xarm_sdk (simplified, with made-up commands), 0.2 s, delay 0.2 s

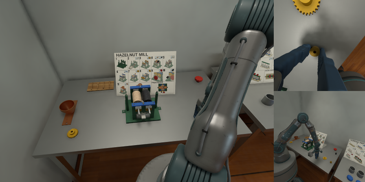R 380 -255 14, 0 1 -100, -98 -17 0, 28. Base. Camera -80 147 713, 74 -6 -67, -9 -100 -2
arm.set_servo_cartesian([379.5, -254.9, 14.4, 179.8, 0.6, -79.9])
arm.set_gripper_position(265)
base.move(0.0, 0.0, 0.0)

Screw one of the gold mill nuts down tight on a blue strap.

arm.set_servo_cartesian([382.7, -238.4, 36.8, 180.0, 0.3, -75.9])
arm.set_gripper_position(0)
base.move(0.0, 0.2, 0.0)
